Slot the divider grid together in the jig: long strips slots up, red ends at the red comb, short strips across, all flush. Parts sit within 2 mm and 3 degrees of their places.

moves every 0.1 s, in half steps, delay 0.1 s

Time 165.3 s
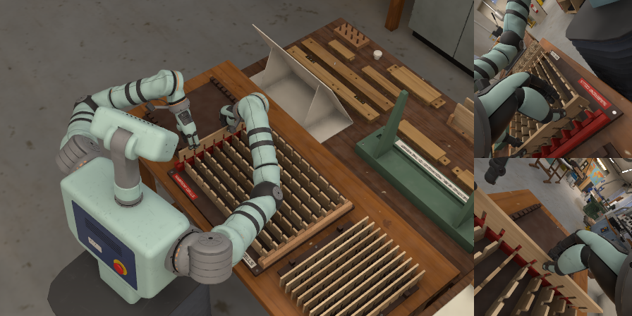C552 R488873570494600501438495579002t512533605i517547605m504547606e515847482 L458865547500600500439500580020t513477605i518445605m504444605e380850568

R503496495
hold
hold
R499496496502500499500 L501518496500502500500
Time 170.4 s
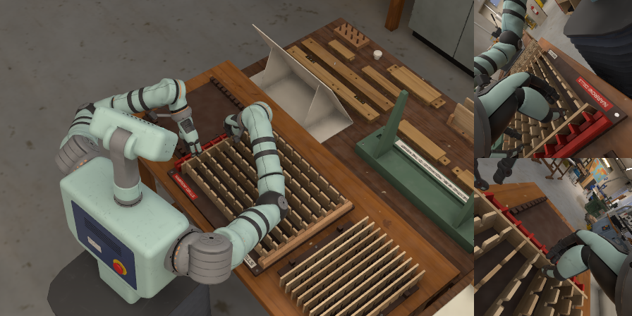C552 R493878563498600501438498579013t512527604i517552605m504552605e521852475 L460870544501600499440501580018t512476605i518445605m503445605e382854566

R565498411 L511458482
R565496411 L505478490500500500500
R565496411497500499500 L501490496
R565498411
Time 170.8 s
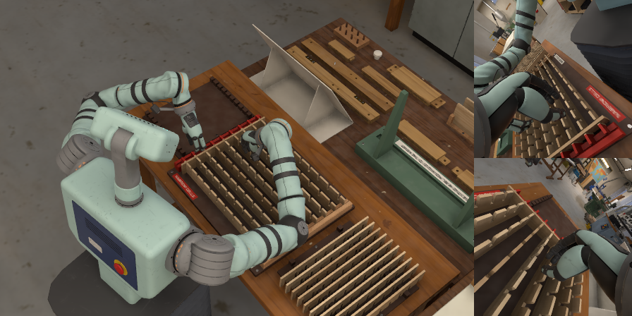C552 R507877544498600501439498579013t512527604i517552605m504552605e534857459 L463860541500600500439500580019t512477605i518445605m503444605e386847570

R565498409e536508419
R565496411498500501500e530506418
R565498411e527498417
R565498411497500499500e523494417
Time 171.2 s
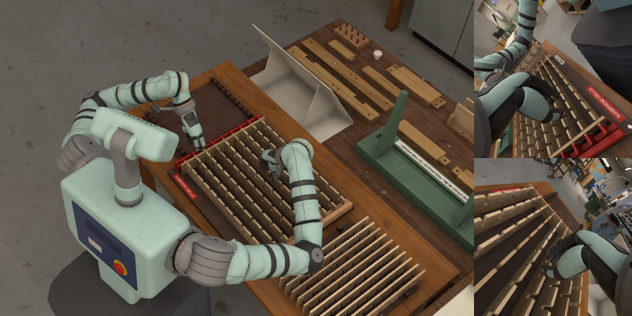C552 R520877528499600501439498579013t512527604i517552605m504552605e542859440 L463860541500600500440500580019t512477605i518445605m503444605e386847570

R565496411e517492418
R565496411
R565498411
R565498411
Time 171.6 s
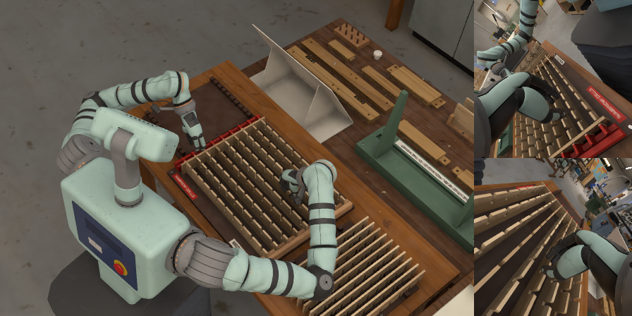C552 R536876506499600501439499579013t512527604i517552605m504552605e546857421 L463860541500600500440500580019t512477605i518445605m503444605e386847570

R563498412499502498500
R564496414e496484432
R564496414e493484439
R563500416e493484446 Le506506498
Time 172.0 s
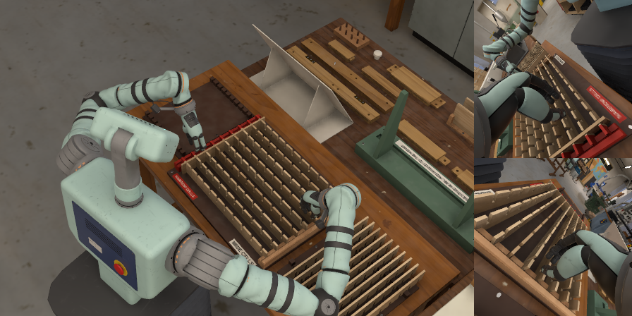C552 R550876487500600501440499580013t512527604i517552605m504552605e546854403 L463860540500600500440500580019t512477605i518445605m503444605e386847570

R552510428497500499500
R539520445 L497498499
R523520467
R508518487
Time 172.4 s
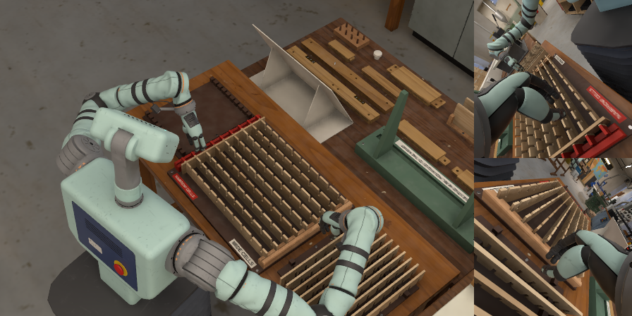C552 R561878473500600500440500580013t512527604i517552605m504552605e544852393 L463860540500600500440500580019t512477605i518445605m503444605e387848569

R501510496
hold
hold
hold
hold
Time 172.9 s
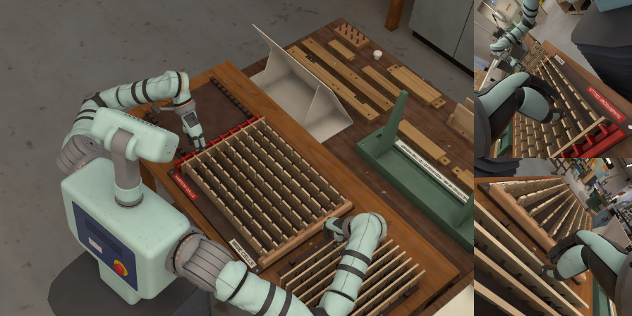C552 R563882470500600500440500580013t512527604i517552605m504552605e543853392 L463860540500600500440500580019t512477605i518445605m503444605e387848569

hold
R496498501 L496498501
R495498504
R496496501
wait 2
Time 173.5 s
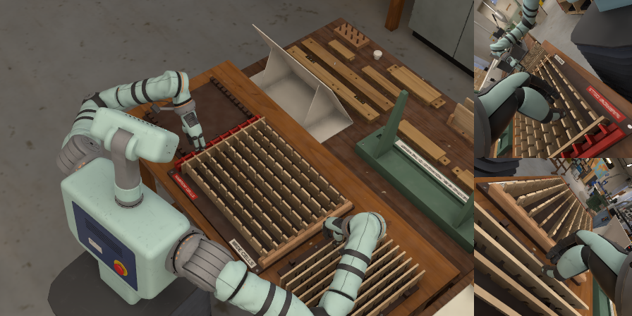C552 R563882470500600500440501580013t512527604i517552605m504552605e543853392 L463860541500600500440500580019t512477605i518445605m503444605e386848569

R497510499
R497522499
R497524499
R497520499t501501500i500498500m500497500
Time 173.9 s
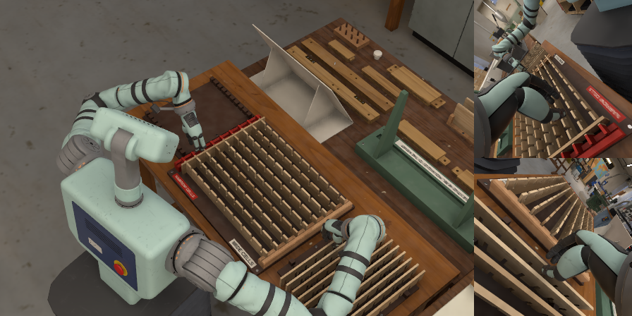C552 R563885470500600500440500580013t512527604i517552605m504552605e543854393 L463860541500600500440500580019t512477605i518445605m503444605e386848569

R497514499t501504500i500496500m500495500
R497506499i500496500m500495500
Ri500495500m500495500
R498498501t500503500i500495500m500495500
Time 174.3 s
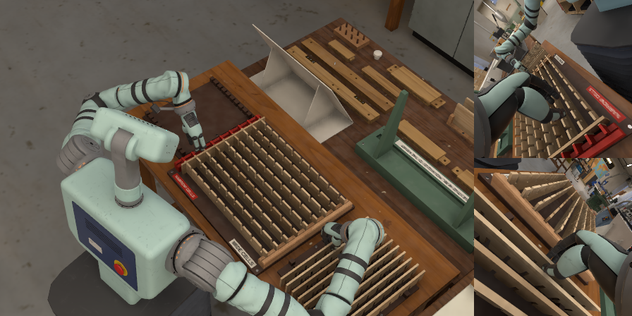C552 R563888470500600500440500580006t513529604i517548605m504547605e541856393 L463860541500600500440500580019t512477605i518445605m503444605e386848569

Rt500498500i500495500m500500499
Rt500502499i500499499m500499499
Rt500506498i500497498m500498499
R497496499t501511497i500495498m500496499
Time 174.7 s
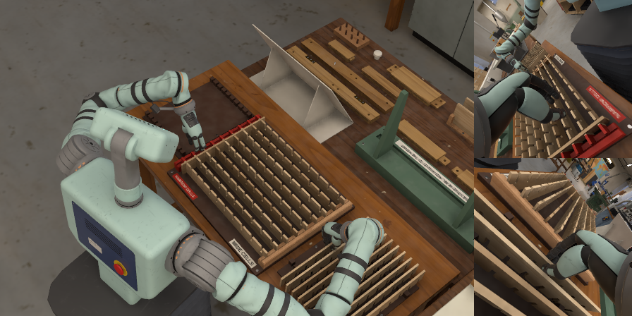C552 R563888470500600500440501580004t513529604i517545605m504546605e541856393 L463860541500600500440500580019t512477605i518445605m503444605e386848569

R497486499t501511497i500495498
R497474499i499494498m500496498
R497456499m500495498
R497442499e513474502
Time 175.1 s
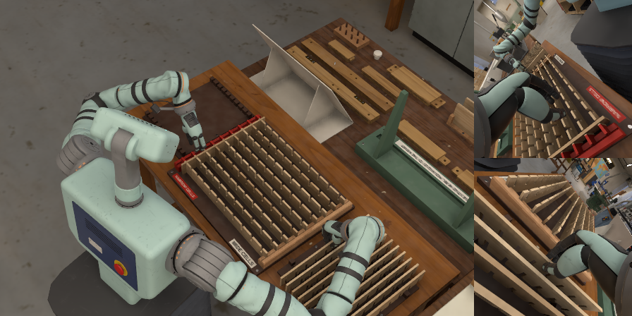C552 R563886470501600500440501580002t513531604i518545605m503545605e542855392 L463860541500600500440500580019t512477605i518445605m503444605e386848569

R497436499
R498438501
R500452500
R497468499
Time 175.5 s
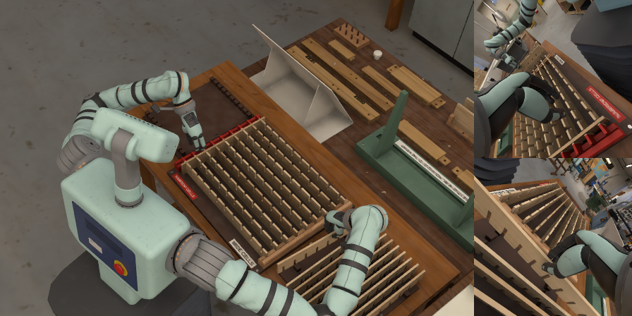C552 R563872470501600500440501580002t513531604i517545605m503544605e545848392 L463860541500600500440500580019t512477605i518445605m503444605e386848569

R497482499
R497492499
hold
hold
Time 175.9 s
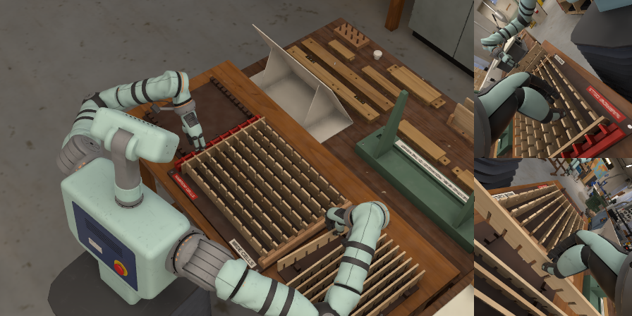C552 R563870470501600500440501580002t513531604i517545605m503544605e546845392 L463860541500600500440500580019t512477605i518445605m503444605e386848569

hold
R486496515501500502500 L496496499
R473496532
R455496555500498500500 L496496501
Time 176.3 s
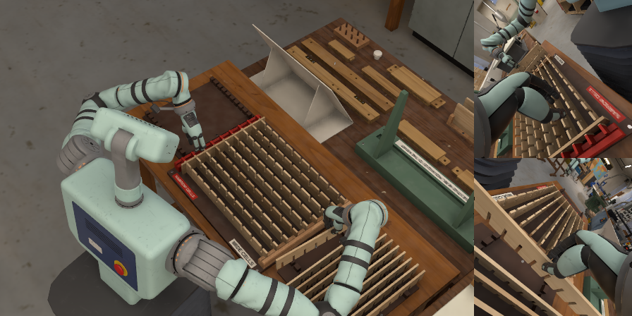C552 R561870473499600500440500580002t513531604i517545605m503544605e546845393 L463860541500600500440500580019t512477605i518445605m503444605e386848569

R440496574
R435494585501498502500t499509497i500493497e509524571
R433494585501496504500
R431494586
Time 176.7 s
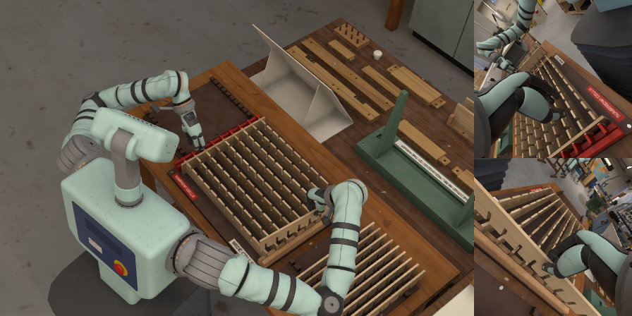C552 R549869489499600499438500579002t513531604i517545605m503544605e548849404 L463860541500600500440500580019t512477605i518445605m503444605e386848569

R431496586503498501500
R431496586503496501500
R431494586e488516592
R431494586503498501500
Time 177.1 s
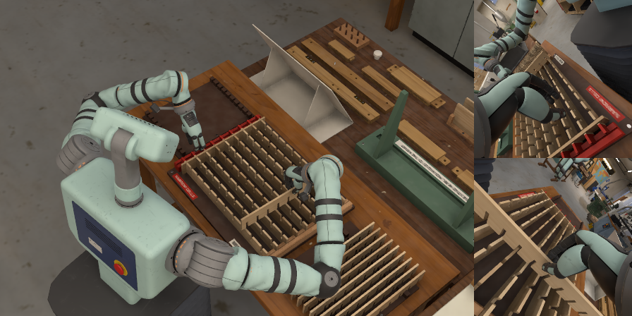C552 R535869508498600499436499577002t513531604i517545605m503544605e549851422 L463860541500600500440500580019t512477605i518445605m503444605e386848569

R431494586503498503500
R431494586501498504500
R433496585501498502500
R433496585503496501500e461502591
